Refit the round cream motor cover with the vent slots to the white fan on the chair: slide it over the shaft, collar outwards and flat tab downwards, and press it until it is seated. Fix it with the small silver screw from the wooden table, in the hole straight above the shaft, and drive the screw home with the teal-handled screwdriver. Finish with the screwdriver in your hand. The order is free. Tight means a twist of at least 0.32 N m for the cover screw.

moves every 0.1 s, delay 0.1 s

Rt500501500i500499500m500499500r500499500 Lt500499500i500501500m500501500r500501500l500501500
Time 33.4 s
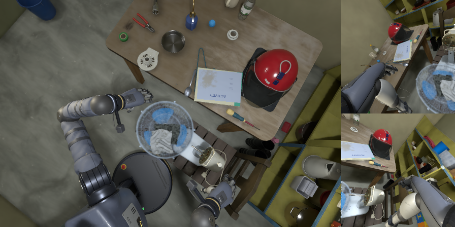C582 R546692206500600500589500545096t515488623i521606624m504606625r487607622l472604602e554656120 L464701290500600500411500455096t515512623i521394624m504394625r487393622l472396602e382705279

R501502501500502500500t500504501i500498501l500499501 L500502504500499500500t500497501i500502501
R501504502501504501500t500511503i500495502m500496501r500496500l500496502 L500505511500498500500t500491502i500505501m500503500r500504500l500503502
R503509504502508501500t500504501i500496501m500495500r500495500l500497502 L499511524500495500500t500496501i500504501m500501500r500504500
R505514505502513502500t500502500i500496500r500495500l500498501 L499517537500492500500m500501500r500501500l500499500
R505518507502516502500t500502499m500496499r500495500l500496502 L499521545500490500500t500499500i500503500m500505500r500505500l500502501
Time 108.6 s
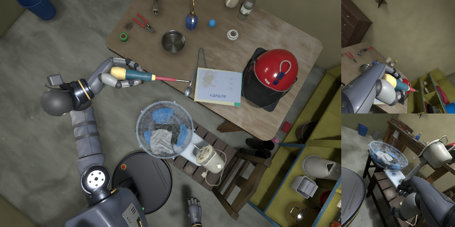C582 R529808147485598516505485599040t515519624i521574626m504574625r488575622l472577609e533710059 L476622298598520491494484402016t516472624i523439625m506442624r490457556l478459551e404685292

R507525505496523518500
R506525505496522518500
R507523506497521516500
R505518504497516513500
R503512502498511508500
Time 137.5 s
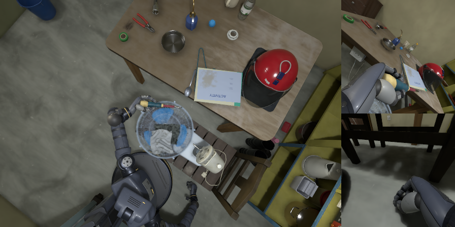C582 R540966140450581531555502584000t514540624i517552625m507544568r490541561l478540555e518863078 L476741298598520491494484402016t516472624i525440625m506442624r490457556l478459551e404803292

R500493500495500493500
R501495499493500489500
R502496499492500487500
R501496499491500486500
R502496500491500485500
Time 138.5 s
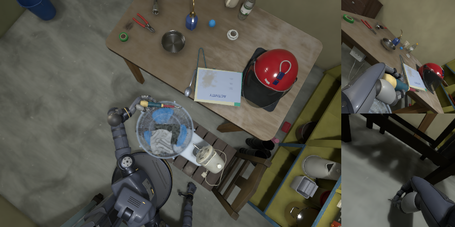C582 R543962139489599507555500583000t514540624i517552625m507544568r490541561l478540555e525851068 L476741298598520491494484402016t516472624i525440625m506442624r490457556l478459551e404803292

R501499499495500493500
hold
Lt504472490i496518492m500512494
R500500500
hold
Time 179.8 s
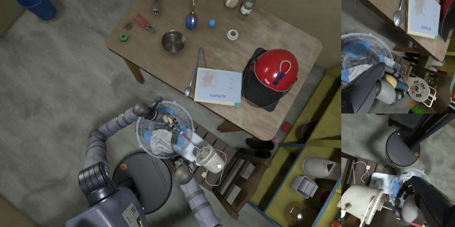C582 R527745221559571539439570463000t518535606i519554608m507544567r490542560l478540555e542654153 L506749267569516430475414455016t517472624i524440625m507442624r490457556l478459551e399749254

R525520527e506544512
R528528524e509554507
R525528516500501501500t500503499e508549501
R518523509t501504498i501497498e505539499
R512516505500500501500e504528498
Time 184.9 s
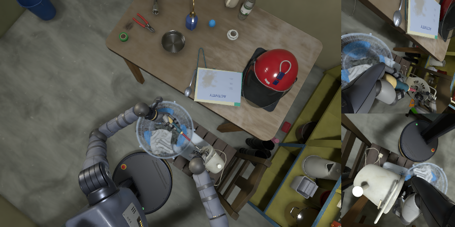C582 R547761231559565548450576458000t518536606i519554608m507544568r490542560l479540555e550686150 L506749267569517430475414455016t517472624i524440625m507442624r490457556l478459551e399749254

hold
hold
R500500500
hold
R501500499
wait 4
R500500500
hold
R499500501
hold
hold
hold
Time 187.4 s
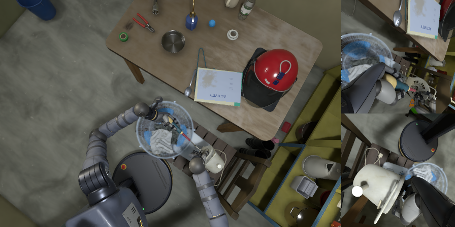C582 R547761231559565548450576458002t518534606i518559608m507544570r490540562l478540556e550686150 L506749267569517430475414455016t517472624i524440625m507442624r490457556l478459551e399749254

R499499500m499500502r500500502
R498498500m499500502r500500502l501500501
R496496499
R493493497t500496500i500504499r500500502l500500501
R487486494498497500500l500500501
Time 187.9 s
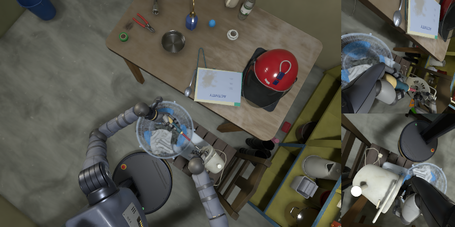C582 R545759230558565548450576458002t518534606i518560608m506543574r490540565l479539559e550685150 L506749267569517430475414455016t517472624i524440625m507442624r490457556l478459551e399749254

R483480491497493499500t500496500
R485479491495488499500t500496500i499504500
R490481491493485498500t500496500i499504500
R492482492492484498500t500495500i499505500
R493484493492485499500
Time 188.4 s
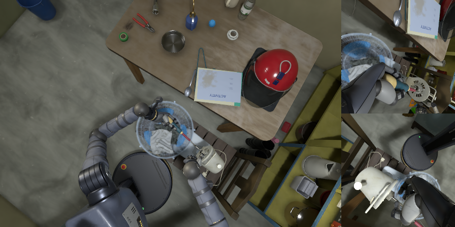C582 R538749226549569553463572442012t517528606i517567608m506543574r490540566l479539560e550677148 L506749267569517430475414455016t517472624i524440625m507442624r490457556l478459551e399749254

R495488495494489499500t500497500i500503500
R496491497496493499500
R498496498498496500500i500501500
hold
R500500500
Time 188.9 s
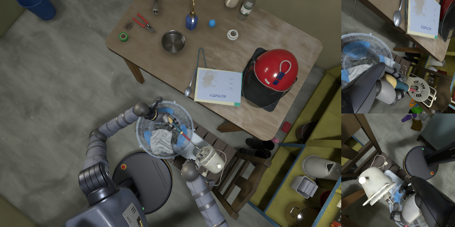C582 R536745225543572555471568433016t518525606i517570608m506543574r490540566l479539560e550674148 L506749267569517430475414455016t517472624i524440625m507442624r490457556l478459551e399749254

hold
hold
Rt500497504i499504506m500500504r500500501
Rt500488514i499515515m499503521r500498512l501499504
Rt500475517i501528516m498524542r498513541l501500525
Rt498471513i503530509m498555545r497541553l497523546
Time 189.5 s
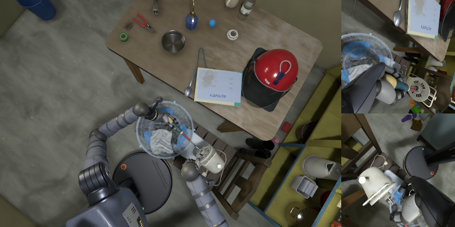C582 R536745225543572555471568433029t518518616i516580619m505543587r490538574l479538562e550674148 L506749267569517430475414455016t517472624i524440625m507442624r490457556l478459551e399749254

Rt500475504i504519502m499553530r497568540l492558540
Rt498486499i504508500m500539510r499549517l492563518
Ri502502500m500518500r501530500l496538499
Rr501510498l500515494
Rt499503501i500496501m500497499r500500499l501496502
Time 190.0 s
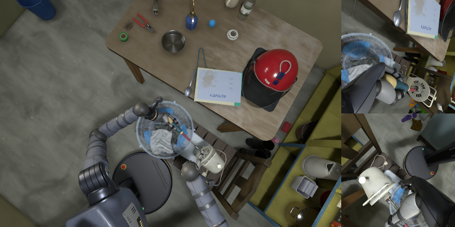C582 R536745225543572555471568433096t516488623i521605624m504605626r488604622l472599605e550674148 L506749267569517430475414455016t517472624i524440625m507442624r490457556l478459551e399749254

R501498499499498499500t499511501i500487501m500489500r500490499l501490504
R502495498497495499500i500485501m500488500r500489500l500490504
R503491498496492499500t500512500i500489500m500488500r500489500l500489502
R505488497495489499500t500510500i500489500m500488500r500488500l500488500
R506487496493487499500t500512500i500489500m500488500r500489500l500488500e499487498
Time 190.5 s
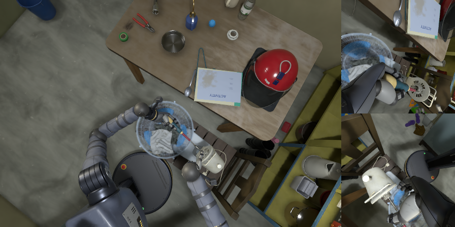C582 R537743224539574555478565428073t515502624i521590626m504591625r488592622l473586609e550673148 L506749267569517430475414455016t517472624i524440625m507442624r490457556l478459551e399749254

R506487496493486499500t500512500i500489500m500488500r500489500l500489500
R506488497493486498500t500511500i500488500m500488500r500488500l500495500
R507489498493486498500t500510500i500489500m500488500r500488500l500496500 L500500500
R507490498493486499500t500510500i500494500m500495500r500495500l500498500
R507491498493486499500t500499500r500495500
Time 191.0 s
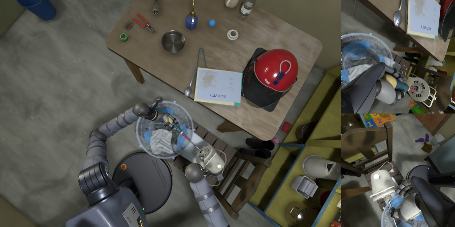C582 R540737222527580554500556417038t515518625i521571626m504572625r488573622l472573609e549667147 L506749267569517430475414455016t517472624i524440625m507442624r490457556l478459551e399749254

R507493498493486498500t500504499i500496499m500498499
R507494498493486498500t500503500i500499500m500498500
R508496499493486498500i500498500m500499500
R509497499493486499500t501507499i500497500m500499500
R509498500493486499500t500501500i500499500
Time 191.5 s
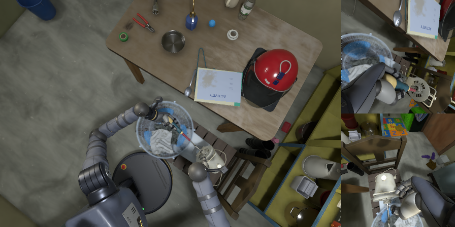C582 R544734221515586548524544414031t515524624i521569625m504570625r488570622l472572609e549664147 L506749267569517430475414455016t517472624i524440625m507442624r490457556l478459551e399749254

R509499500493486498500i500501500
R509501500493486498500
R509502500493486498500
R509503501493486499500
R509504501493486499500
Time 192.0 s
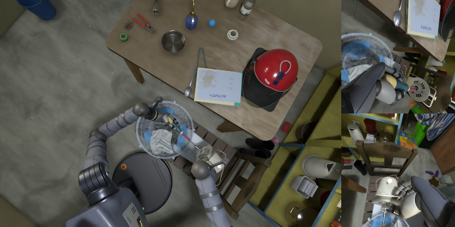C582 R548734221506592539547532418030t515524624i521569625m504569625r488570622l472572609e548664148 L506749267569517430475414455016t517472624i524440625m507442624r490457556l478459551e399749254

R510504500494486498500 L503501497
R510504501494486498500 L506501495
R509506501493486498500 L508502492
R508509502493487499500 L509502491500499500500
R506513504496491499500 L509502490
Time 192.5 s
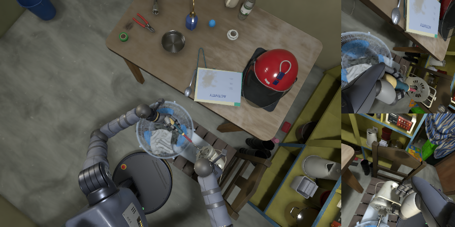C582 R553737221500596528568521430030t515524624i521569625m504569625r488570622l472572609e547664150 L508750265569517430475414455016t517472624i524440625m507442624r490457556l478459551e401750253

R503516505498495499500 L510502490501499501500
R501517504 L510503490
R500515503500499500500 L509503491
R500512503 L508502492
R500510502 L507502493
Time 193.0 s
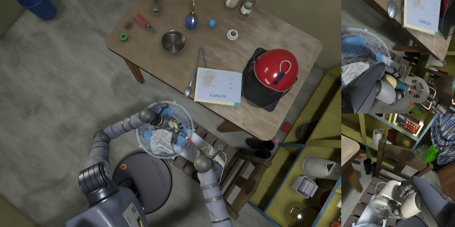C582 R554745223498597525573518434030t515524624i521569625m504569625r488570622l472572609e547668153 L513752260570518431477414454016t517472624i524440625m507442624r490457556l478459551e404752252

hold
R500501500
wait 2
Rt500505500i500495500m500496500r500495500l500495500
R500500500
Rt500505500i500495500m500496500r500494500l500495500
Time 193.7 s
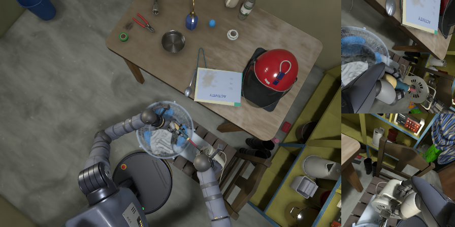C582 R554747224498597525573518434026t515526624i521567626m504567625r488567622l472570609e546670154 L515752259570518431477414454016t517472624i524440625m507442624r490457556l478459551e405752252

Rt500504500i500495500m500496500r500494500l500495500
Rt500504500i500495500m500496500r500494500l500495500
Rt500504500i500494500m500496500r500494500l500495500
Rt500504500i500494500m500495500r500494500l500495500
Rt500504500i500494500m500496500r500494500l500495500
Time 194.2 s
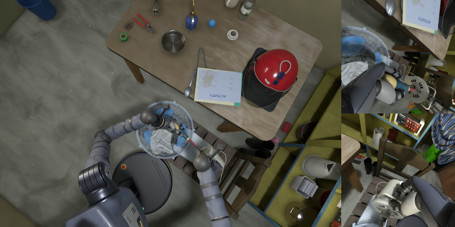C582 R554747224498597525573518434013t515532624i521560626m504562625r488559622l472563609e546670154 L515752259570518431477414454016t517472624i524440625m507442624r490457556l478459551e405752252

Rt500504500i500494500m500495500r500494500l500494500
Rt500505500i500494500m500495500l501494500
Rt500505500m500495500l501495500
Rt499500500i500498499m500495500
Rt500509497i500493497m500499499r500498499l500495500
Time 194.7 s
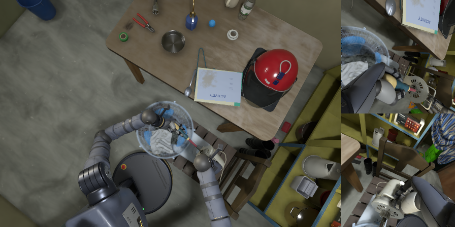C582 R554747224498597525573518434001t515537625i521553626m504554625r488552622l473554609e546670154 L515752259570518431477414454016t517472624i524440625m507442624r490457556l478459551e405752252

Rt502525489i499485493m500496497r500496498
Rt505538480i498477490m501492495r501494497
Rt506541476i497476488m501491495r501494497l501497499
Ri497475488l502496499
Ri497474487
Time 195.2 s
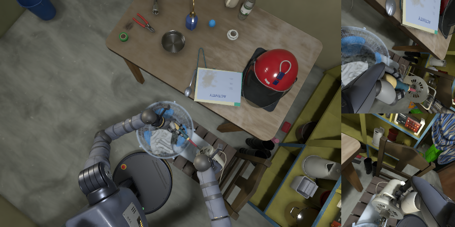C582 R554748224498597525573518434000t515540624i521551626m505551623r488550621l472550610e546670154 L515752259570518431477414454016t517472624i524440625m507442624r490457556l478459551e405752252

hold
hold
R500500500
R500502500
R500503500i497474486m500494497r501497499l501499499
R500505500
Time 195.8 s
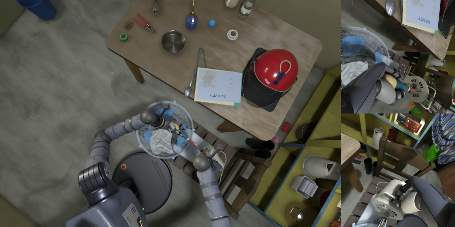C582 R554748224498597525573518434000t516540624i521551626m505550623r488549621l473548609e546671154 L515752259570518431477414454016t517472624i524440625m507442624r490457556l478459551e405752252

R500507500
R500508500
hold
Rm500496498l501498499
hold
Lt503471489m499511494
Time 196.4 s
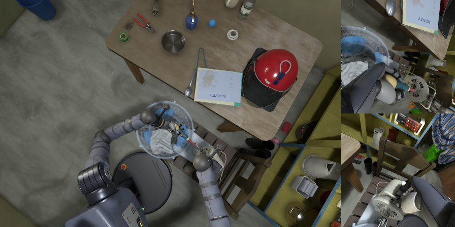C582 R554748224499597525573518434000t516541623i521550625m505549623r488548620l473548609e546671154 L515752259570518431476414454016t517472624i524440625m507442624r490457556l478459551e405752252

hold
L504500501500501501500
Rm500497499r500499500l502499500 L509501504500503501500
L512501505500505500500
L512501505500506500500
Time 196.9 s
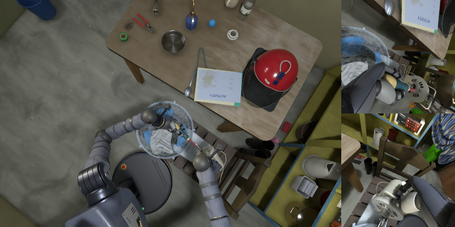C582 R554748224499597525573518434000t516541623i521550626m505549623r488548620l473548609e546671154 L516752259569518430476414454016t516472624i524440625m507442624r490457556l478459551e407752253

R501507499 L510501503
L508501502501502500500
L505501500
L503501499500501501500
L502501499
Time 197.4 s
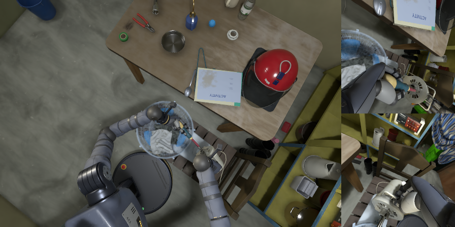C582 R554748224499597525573518434000t516541623i521550626m505549623r488547621l473548609e546671154 L520753260564519426473415456016t516472624i524440625m507442624r490457556l478459551e412751257

hold
hold
Rm500498499l501498499
hold
L502500500
L502500501
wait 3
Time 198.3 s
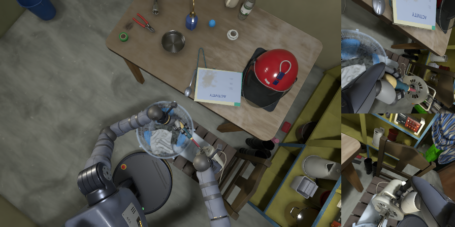C582 R554748224499597525573518434000t516541623i521550626m505549623r488547621l473548609e546671154 L520753260564519425473414456016t516472624i524440625m507442624r490457556l478459551e413751257

L501501499
L502500498
Rm500499500 L502500497
L502500498
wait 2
L501501499
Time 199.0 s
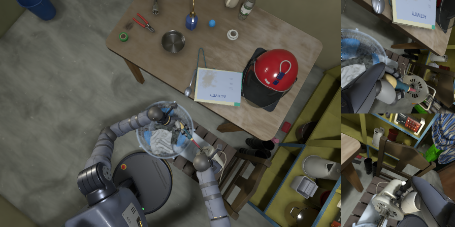C582 R554748224499597525573518434000t516541623i521550626m504549624r488547621l473548609e546671154 L521753259564519425473414456016t516472624i524440625m507442624r490457556l478459551e413751257

hold
L502501498
R500507500 L503500498
L504501498
R500507501 L504501497t505471489m498512494
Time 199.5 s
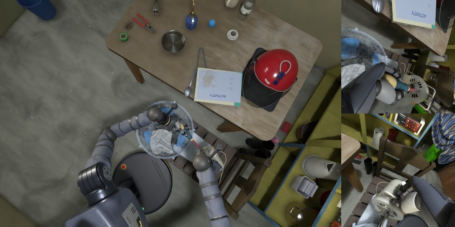C582 R554748224499597525573518434000t516541623i521551626m504549624r488547621l473548609e546671154 L521753259564519425473414456016t516472624i524440625m507442624r490457556l478459551e413751256

Rt504537478i497474486l502497499e501508500
hold
Lt505470488m499513493
Rm500494496
R499507501
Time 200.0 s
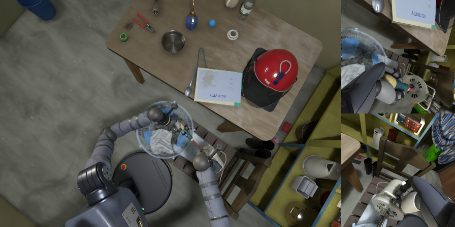C582 R554748224499597525573518434000t516542623i521551626m504549624r488548621l473548609e547672154 L521753259564519425473414456016t517472624i524440625m505442623r490457556l478459551e413752256

R499506502 L505502496500501500500t504468487i496519491m500514492
R498506502 L506503496502502497500
L506502495513505485500
L506501495524508473500t504466486i496520492
L505501495530509467500t504466485i496520491
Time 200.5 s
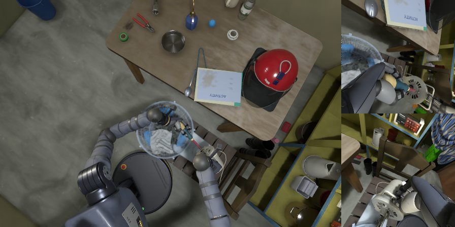C582 R554748224499597525573518434000t516542623i521551626m504548623r488547621l473548609e547672154 L522753259563519425460425447016t517472624i524440624m506442623r490457556l478459551e412752255

Rt504536479i497472485r499500500 L505500495531509466500
L505501495529508468500
L505501495526507470500e492504484
Rt504535480i497472485m501496497r501496498 L505501495525507472500t502465485e499506485
L505501495525507473500i498522491m499514493e512512478
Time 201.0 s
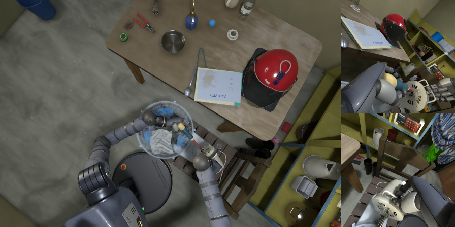C582 R554748224499597525573518434000t516542623i521552626m504548623r487548621l473548609e547672154 L523752259564521426426492434015t521471623i522439625m506443623r490457556l478459551e404756244

L505500495525507472500t498465485
Rr500498499l501497498 L505500494526508470500t497465485i496522490
L504499494529509467500t496467487i492522490m499512494
L504499494531510465500t495470488i494520491m499510494
L504499494532510464500t494469487i498520492m500510494
